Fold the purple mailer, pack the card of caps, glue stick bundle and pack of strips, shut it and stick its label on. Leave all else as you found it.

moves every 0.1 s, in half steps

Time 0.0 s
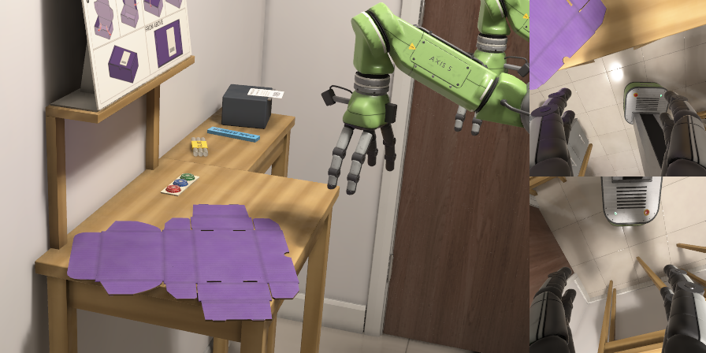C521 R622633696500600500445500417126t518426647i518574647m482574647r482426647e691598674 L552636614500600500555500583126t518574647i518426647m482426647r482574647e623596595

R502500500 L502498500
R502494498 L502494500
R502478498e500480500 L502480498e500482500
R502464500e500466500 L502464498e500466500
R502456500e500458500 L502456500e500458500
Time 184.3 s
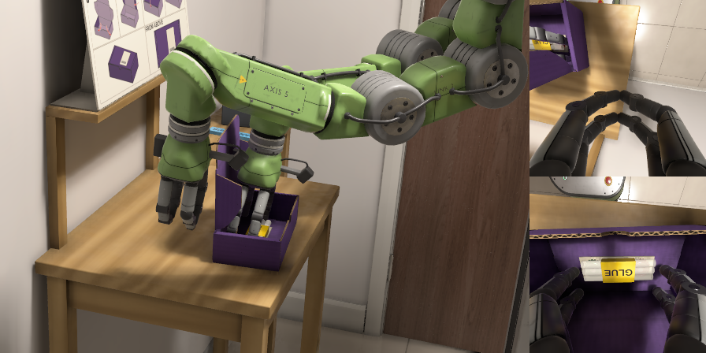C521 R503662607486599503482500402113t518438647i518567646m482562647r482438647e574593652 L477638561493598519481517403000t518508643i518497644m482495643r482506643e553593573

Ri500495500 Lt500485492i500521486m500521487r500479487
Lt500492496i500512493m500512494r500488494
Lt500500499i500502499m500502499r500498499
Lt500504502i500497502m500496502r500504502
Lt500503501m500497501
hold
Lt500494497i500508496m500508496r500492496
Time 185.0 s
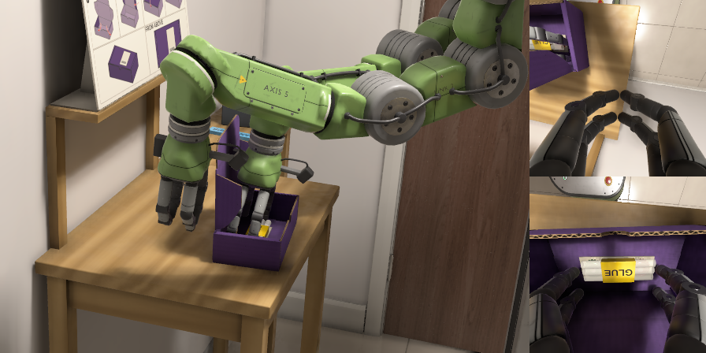C521 R503662607486599503482500402108t518438646i518562646m482562647r482438647e574593652 L477638561493598519481517403000t518510644i518494645m482492644r482508645e553593573

Lt500484492i500522487m500522488r500478488
Lt500478487i500530478m500530480r500470480
Lt500483491i500523485m500523486r500477486
Lt500491496i500514492m500514493r500486493
Lt500498499i500504498m500504498r500496498
Lt500504502i500497502m500496502r500504502
Lt500503501
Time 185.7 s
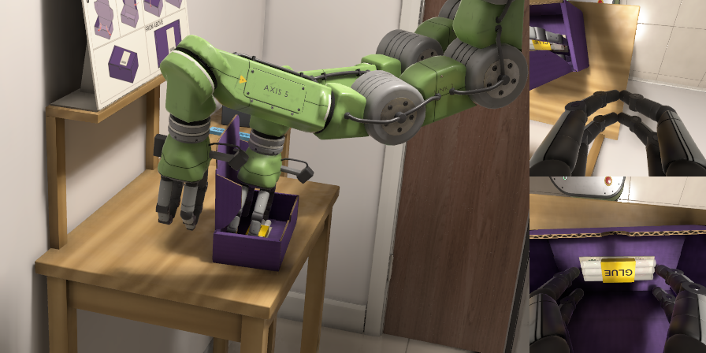C521 R503662607486599503482500402108t518438646i518562646m482562647r482438647e574593652 L477638561493598519481517403000t518509644i518495645m482493644r482507644e553593573

Li500498501
Lt500494497i500508496m500508496r500492496
Lt500484492i500522486m500522487r500478487
Lt500478488i500530479m500530480r500470480
Lt500484491i500523485m500523486r500477486
Lt500491495i500514492m500513493r500486493
Lt500498499i500505498m500503499r500496499
Lt500504501i500497502m500496502r500504502
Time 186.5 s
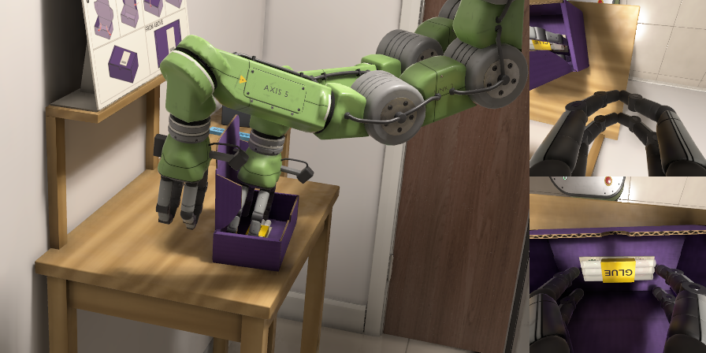C521 R503662607486599503482500402108t518438646i518562646m482562647r482438647e574593652 L477638561493598519481517403000t518507643i518496644m482495643r482506643e553593573

hold
hold
R502488502 Lt500494498i500508496m500508497r500492497
R502472502 Lt500484493i500522487m500522488r500478488
R502464500 Lt500478488i500530479m500531480r500469480
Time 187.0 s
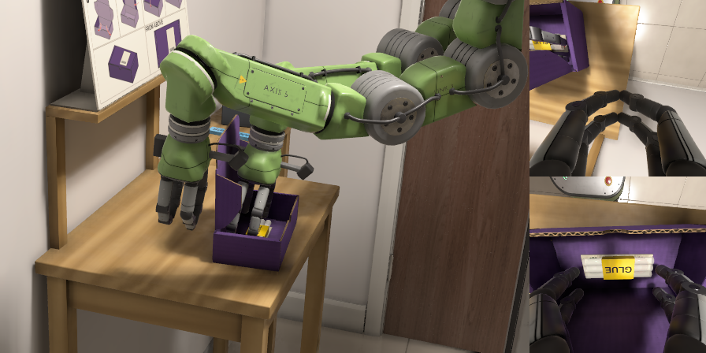C521 R503659607486599503482500402108t518438646i518562646m482562647r482438647e574592652 L477638561493598519481517403000t518508643i518496644m482495643r482506644e553593573

R504462501t500499500i500501500m500502500r500498500 Lt500484491i500523484m500524485r500476485
R520450502499500494500t500493500i500507500m500507500r500493500 Lt500491495i500514491m500514492r500485492
R544436504498500487500t500488500i500512500m500512500r500488500 Lt500499499i500505498m500504498r500495498
R569446511496500477500t500490500 Lt500504501i500497501m500496501r500503501
R588470519496498469500 Lm500497501
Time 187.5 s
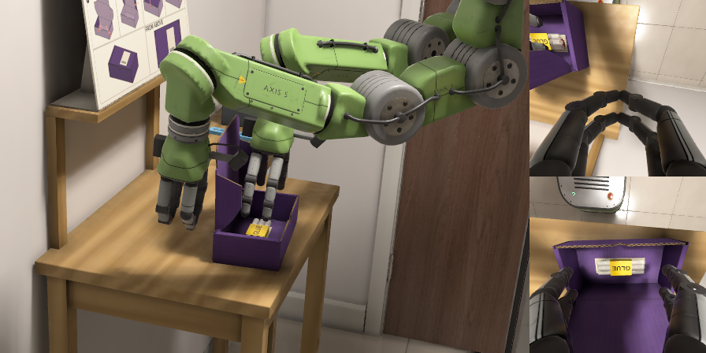C521 R512646608494600501482500402126t518427646i518573646m482573647r482427646e577587654 L477639561493598519481517403000t518509643i518496644m482494644r482506644e553593573

R583486543496494469500 Li500498501m500498501
R570490571497488475500 Lt500494498i500508497m500508497r500492497
R549494591499482484500 Lt500484493i500522488m500522488r500478488
R535496603500478490500e534510547 Lt500478488i500530479m500530480r500470480e498498500
R522496606501478494500e530510543 Lt500484491i500523484m500524485r500477485
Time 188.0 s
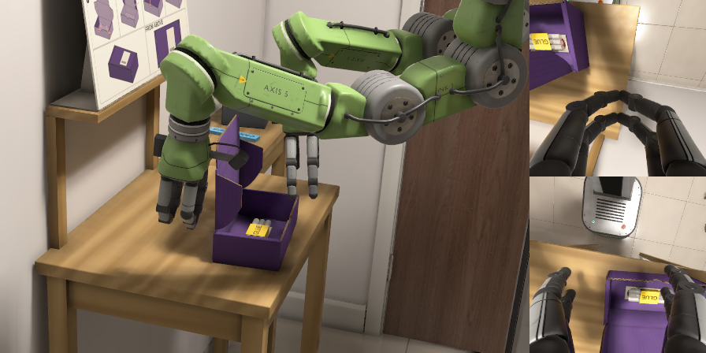C521 R528643627512599499495499400126t518426646i518574646m482574647r482426646e587587666 L477638561493598519481517403000t518507643i518497644m482495643r482505643e553593573

R512494606503476496500e527506538 Lt500491495i500514491m500514492r500486492
R500494606502472498500e517508530 Lt500499499i500504498m500504498r500496498e500498500
R488494604502468498500 Lt500504502i500497502m500497502r500504502
R473492595502464498500 Lt500504501m500497501
R462490580502462498500
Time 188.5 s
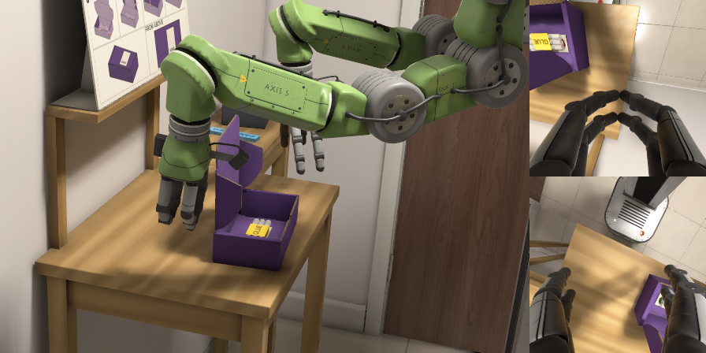C521 R526641654513599502522499402126t518426646i518574646m482574647r482426646e591589674 L477638561493598519481517403000t518510644i518494645m482493644r482508644e553593573

R452490566502462500500 Lt500494497i500508496m500508496r500492496
R445490554502462500500e455494503 Lt500483492i500522486m500522488r500478487
R441490552502462500500 Lt500477488i500530479m500530481r500470480
R441490552502462502500 Lt500484491i500523485m500523486r500476486
R441490564502464502500 Lt500491495i500514492m500513493r500486492
